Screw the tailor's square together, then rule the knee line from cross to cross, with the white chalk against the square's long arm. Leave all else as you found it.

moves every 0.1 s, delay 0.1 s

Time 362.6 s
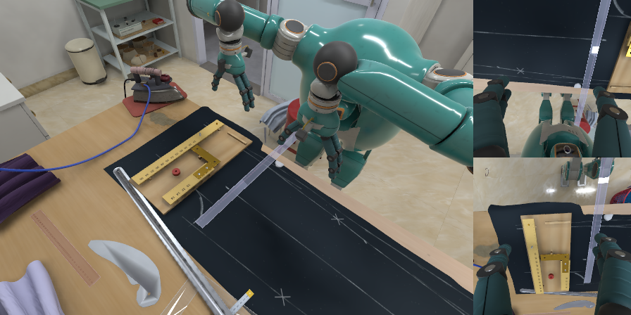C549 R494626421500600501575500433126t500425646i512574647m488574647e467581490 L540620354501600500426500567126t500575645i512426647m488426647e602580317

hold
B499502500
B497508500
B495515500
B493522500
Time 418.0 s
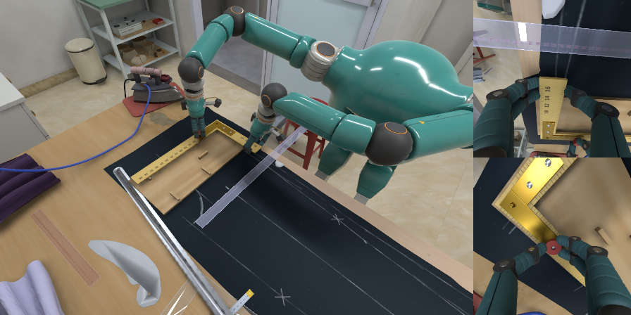C549 R465663421501600500493500400014t500484645i512514646m488516646e496595488 L513665406482597514435499424035t500527645i512475646m488474646e579605348

R501499500500556500500t500511496i500490497m500491497e501496500
R501499500500557500500t500513495i500489496m500490496
R500500500500553499500t500515494i500488495m500489496
R500501500500533499500t500511496i500492497m500492497
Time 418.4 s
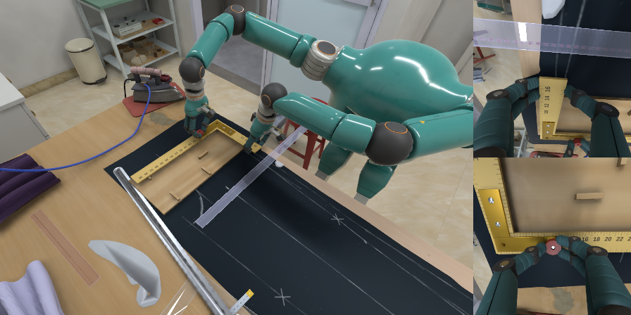C549 R465663421500600500422500437015t500483645i512514646m488516646e496594488 L513666406482597514435499424035t500527645i512475646m488474646e579605348

hold
Rt500513495i500491497m500491497
Rt500515494i500490496m500489496
R500500500500503500500i500489496
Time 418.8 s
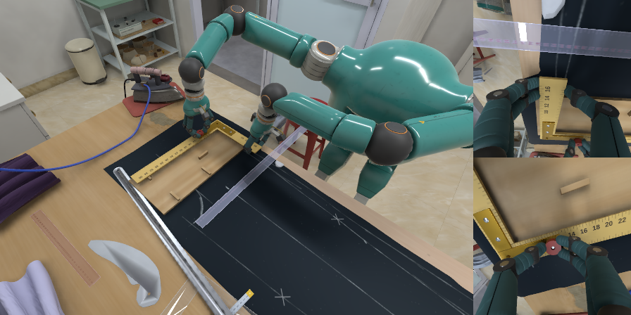C549 R465663421501600500416500445015t500483645i512514646m488516646e496594488 L513666406482597514435499424035t500527645i512475646m488474646e579605348

R500500500500515500500
R500500500500527500500
R500500500500534500500
R500500500500533500500
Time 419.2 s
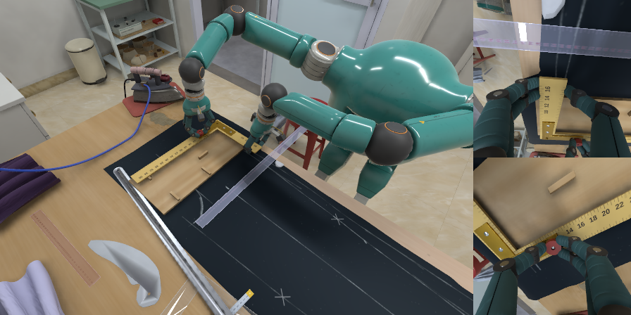C549 R465663421500600500403500477015t500483645i512514646m488516646e496595488 L513666406482597514435499424035t500527645i512475646m488474646e579605348

R500500500500521500500
hold
hold
hold
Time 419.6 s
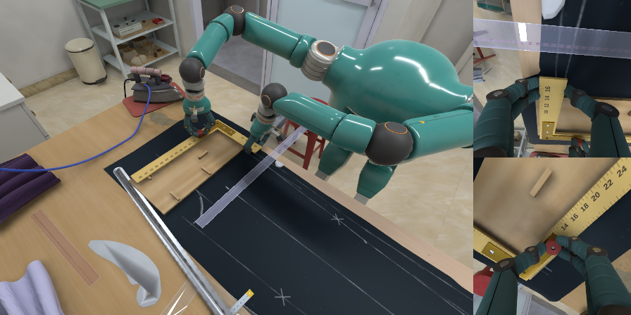C549 R465663421500600500400500494015t500483645i512514646m488516646e496595488 L513666406483597514435499424035t500527645i512475646m488474646e579605348

R499500500500515500500t500514494i500491496m500490496
R499500500500530499500
R500500500500535499500
R500500500500533500500
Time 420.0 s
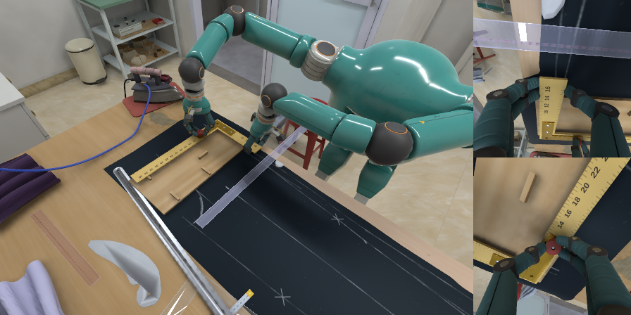C549 R465663420501600500404501528015t500483645i512513646m488517646e496595488 L513665406482597514435499424035t500527645i512475646m488474646e579605348

R500500500500521500500t500516493i500491496m500486495
Rt500516493i500493497m500484494
hold
Ri500494498m500483494
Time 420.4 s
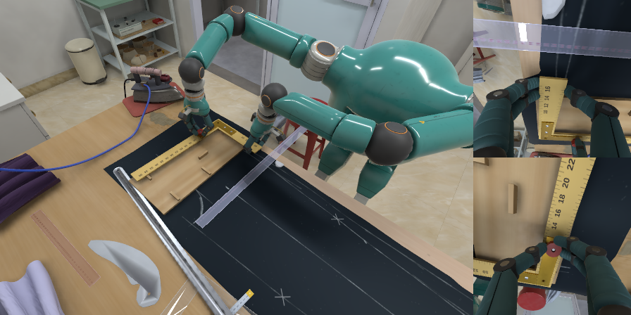C549 R465663420500600500411500545013t500484645i512510645m488518646e496595488 L513666406483597514435499424035t500526645i512475646m488474646e579605348

Rt500512495i500495499m500487496 Lt500490497i500507498m500508498
R500500500500495500500t500504499i500498500m500496499 Lt500497499i500502499m500503499
R500500500500491500500t500499500i500501500m500501500 Lt500501500i500499500m500499500
R500500500500492500500t500498500i500502499m500502500 Lt500502500i500498500m500498500
R500499500500495500500t500497500i500503499m500503500 Lt500503500i500497500m500497500
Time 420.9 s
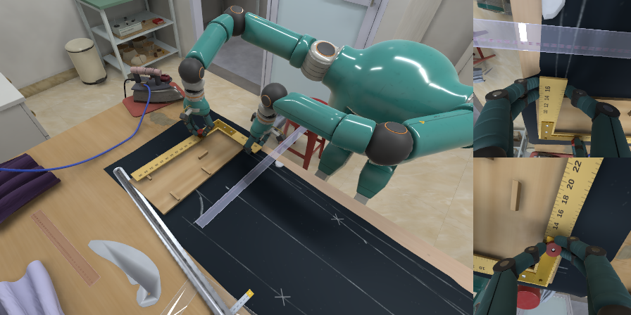C549 R465663420500600500407500537017t500482645i512512646m488520647e496595488 L513665406483597514435499424038t500528645i512473646m488472646e579605348

R500498500500496500500t500496500i500504500m500504500 Lt500504500i500496500m500496500
R500497500500493500500t500487500i500516501m500512500 L500498500t500510500i500490500m500490500
R500498500500483500500t500485500i500519501m500513500 L500491500m500492500
R500499501500471500500i500516501m500510500 L500483500
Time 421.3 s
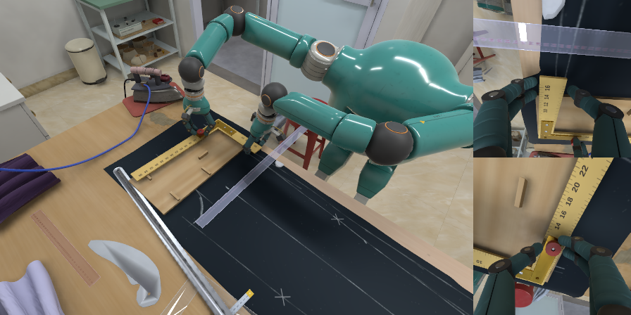C549 R465662420501600500403501523039t500471645i512525646m488529647e496595488 L513664406482597514435499424054t500536645i512465646m488464646e579604348

R500499501500463501500 L500476500
R500499501500460501500i500504500 L500471500
R500500501500458500500i500502500 L500467500
R500500501500458500500 L501468501
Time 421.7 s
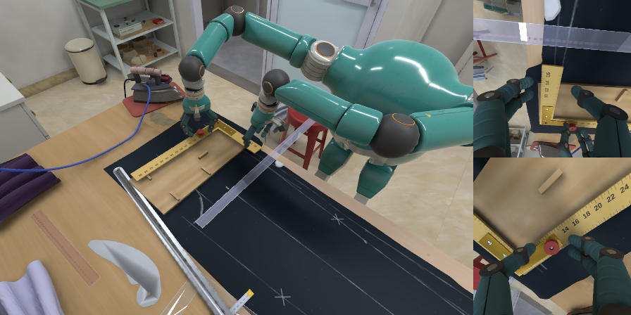C549 R465662421500600500406500465051t500465645i512533646m488534647e496595488 L513652406482597514435499424059t500539645i512463646m488463646e580598349

R500500501500458500500e501497499 L501474501
R500500501500458500500 L500481500
R499499500500458501500 L499490499
R500501501500458501500 L500496500
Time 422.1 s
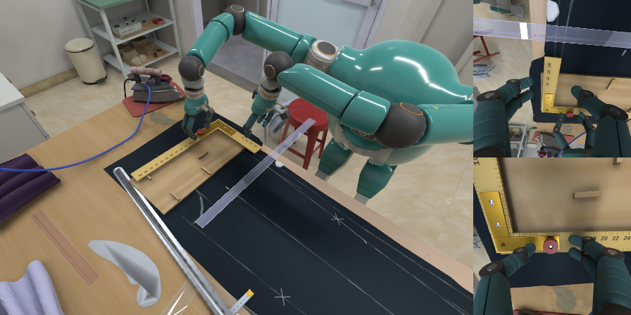C549 R465662421500600500445500417051t500465645i512534646m488534647e496594488 L513643406482597514435499424059t500539645i512463646m488463646e580593350

R500501501500458500500
R500500501500458500500
R500500500500458500500
R500500501500458500500
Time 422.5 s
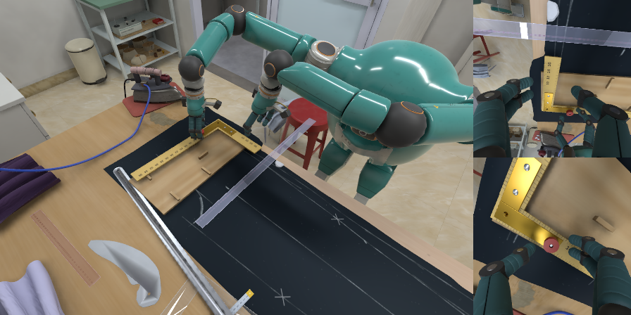C549 R465662422501600500505500400051t500465645i512534646m488534647e497595489 L513643406482597514435499424059t500539645i512463646m488463646e580593350

R500500501500458501500
R500500501500459501500
R502501502500464500500
R504501504500472500500
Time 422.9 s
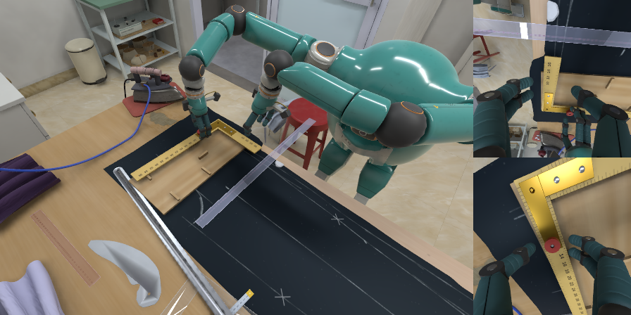C549 R465662422500600500560500420051t500465645i512534646m488534647e497595489 L513643406483597514435499424059t500539645i512463646m488463646e580593350

R508502508500484500500
R511504510500494500500
R510505510
R508506508
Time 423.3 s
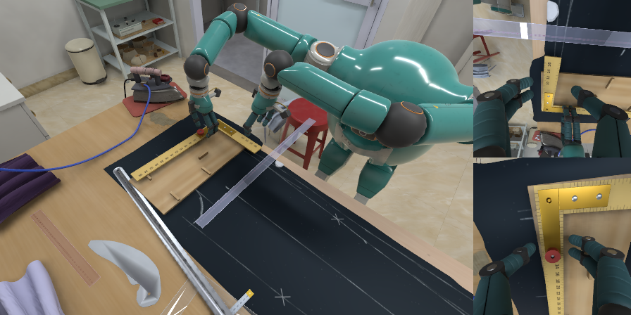C549 R469663426500600500571500430051t500465645i512534646m488534647e499594493 L513643406483597514435499424059t500539645i512463646m488463646e580593350

R505507505
R502509501
R500508500
R500506500
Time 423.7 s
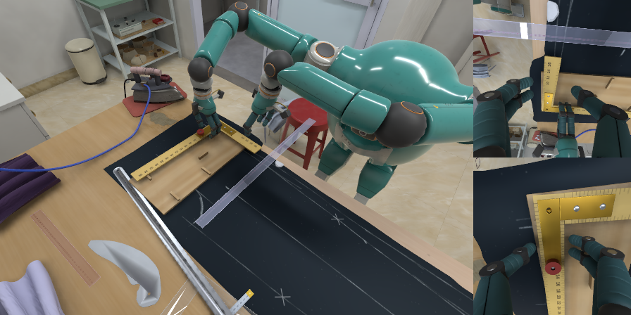C549 R471667427501600500571500430051t500465645i512534646m488534647e500594494 L513643406483597514435499424059t500539645i512463646m488463646e580593350

R500503500
hold
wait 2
Rt500508500i500492500m500492500
R500500500t500502500i500499500m500498500
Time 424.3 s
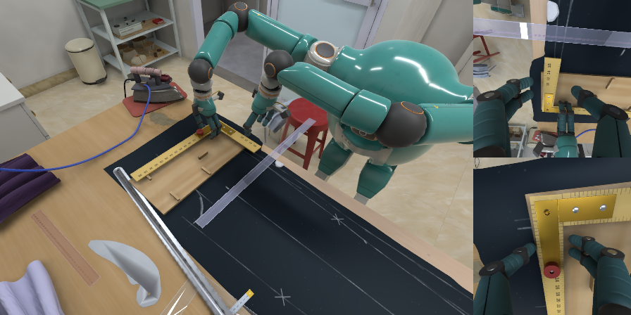C549 R471667427501600500571499430051t500465645i512533646m488534646e500594494 L513643406482597514435499424059t500539645i512463646m488463646e580593350

Rt500508499i500494499m500494499
Rt500512497i500491498m500490498
Rt500518495i500486497m500486497
Rt500514496
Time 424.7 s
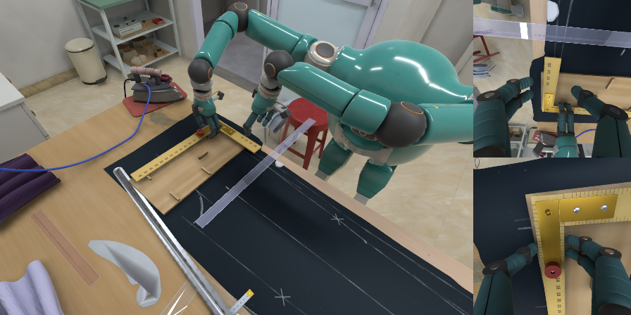C549 R471667427501600500571499430036t500474644i512527646m488527646e500594494 L513643406483597514435499424059t500539645i512463646m488463646e580593350

Rt500515495i500488497m500487497
Rt500516495
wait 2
R500497500 L505500495t500499500i500501500m500501500
R500494500 L511501489500500499500t500495500i500503500m500504500
R500490499 L521501480500500498500t500497500m500503500
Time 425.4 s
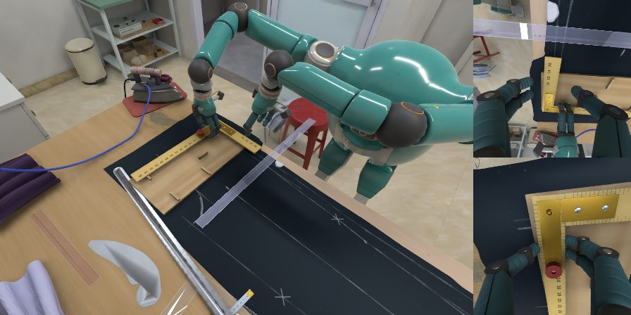C549 R471667427501600500571499430035t500474644i512526646m488526646e500594494 L515643404483597514435499424058t500538645i512463646m488463646e582593347

R501486498 L530501473499500497500t500497500
R503485492 L537501466499500497500t500492499i500507499m500507499
R506485484 L541502462499501497500t500498500i500502500m500502500
R510489475 L543502460499501496500t500493499i500505500m500506500
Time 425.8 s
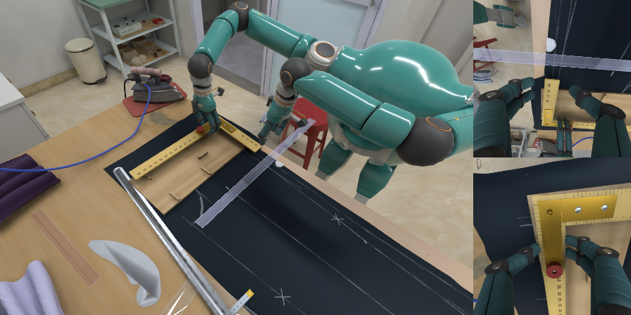C549 R471661425500600500571500430035t500474644i512526646m488526646e499594493 L528644392486598513435501424047t500532645i512468646m488468646e591593330

R513493469 L543502460499500495500t500503501i500498501m500498501
R517496466 L543502460499500496500
R522498465 L543502460499501496500m500497500
R528498465 L542502462499501496500i500499500
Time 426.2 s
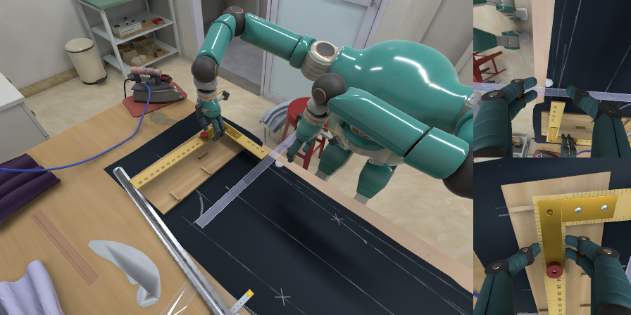C549 R478659411500600500571500430035t500474644i512526646m488526646e494596482 L547645374491599511434503425048t500533646i512468647m488468647e608594313

R531499467500499499500 L540502463499500496500
R532499470e492501473 L540502462498500496500
R531499472499499500500e494498473 L542502461498501496500
R532499471499499500500 L542501461499501496500
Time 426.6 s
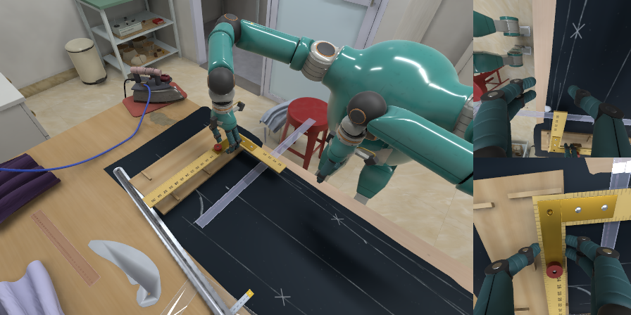C549 R491659397500600501572500430035t500474644i512526646m488526646e490596470 L565645358496599510434504425050t500534646i512467647m488467646e627595303

R533500470499499499500 L543502460499500496500
R532499471 L542502460498500496500
R531499472500499500500 L542502461498501496500e553498494
R532499471500498500500e500499462 L539502465499501496500
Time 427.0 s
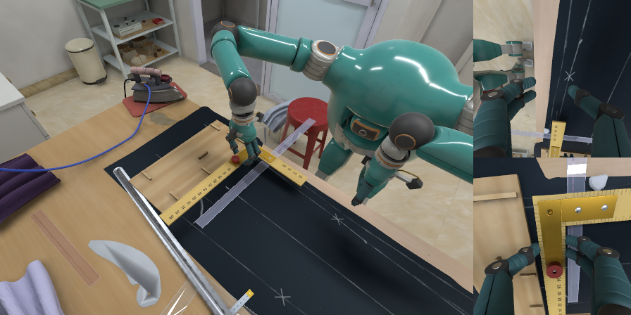C549 R505659385500600500573500431035t500475644i512526646m488526646e488597455 L584646340501600508434507425050t500534646i512467647m488467646e651595298

R533499471e502499462 L534501469499500497500
R532499472499499499500e504500463 L524501477499500498500
R531500474e505502465 L514501487499500498500
R531500475e507501465 L506500494
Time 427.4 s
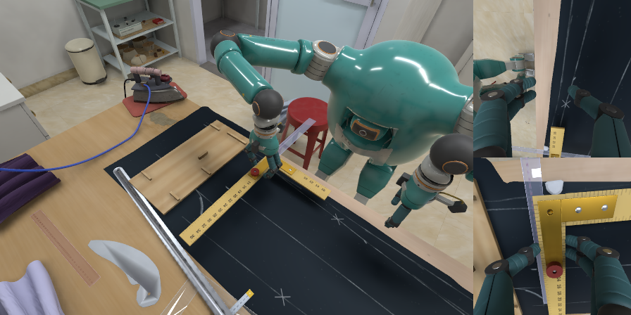C549 R519659372500600500574500433035t500475644i512526646m488526646e490597438 L597647328505600507434508426050t500534646i512467647m488467646e664595298

R533501476e510499464 L502500498
R535501478
R534501479
R533500479
